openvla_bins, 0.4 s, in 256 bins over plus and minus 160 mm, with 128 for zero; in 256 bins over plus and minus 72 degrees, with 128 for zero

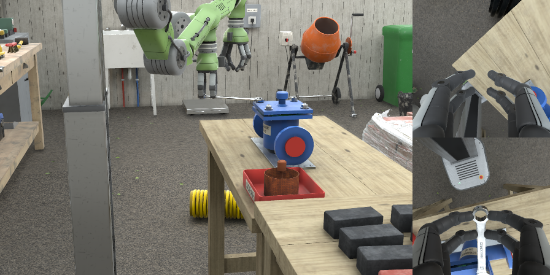R 6 -125 1781, 1 97 26, 9 -26 96, 19, tips 18 -18 130, 18 17 130, -18 12 130, -18 -14 130. L 110 -266 2094, 1 96 27, 83 14 -54, 22, tips 18 19 147, 18 -19 147, -18 -19 146, -18 19 146. Base. Camera 1315, -1 -96 -26

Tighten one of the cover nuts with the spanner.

136 119 160 128 152 135 8 128 128 128 128 128 128 128 128 128 128 128 128 128 128 128 128 128 128 43 128 128 128 128 128 128 128 128 128 128 128 128 128 128 128
